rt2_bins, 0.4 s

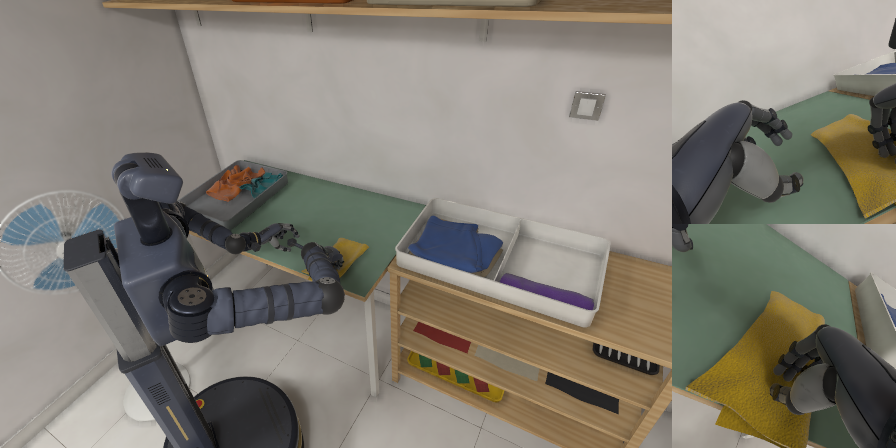R 545 114 789, -1 17 -98, 88 48 7, 10, tips 15 34 125, 21 59 125, 4 59 126, -13 60 122, -28 62 109. L 465 244 861, 64 -13 -76, -74 -38 -56, 43, tips 15 -18 124, 24 -76 125, 6 -76 125, -10 -40 66, -22 -39 60. Base. Camera 121 -997 1880, 32 73 -60, 88 -46 -9

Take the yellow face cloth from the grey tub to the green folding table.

0 128 127 123 128 128 128 229 128 128 128 128 128 128 128 128 128 128 128 128 128 128 128 128 128 128 128 128 128 139 128 128 128 128 128 128 128 128 128 128 128 128 128 128 128 128 128 128
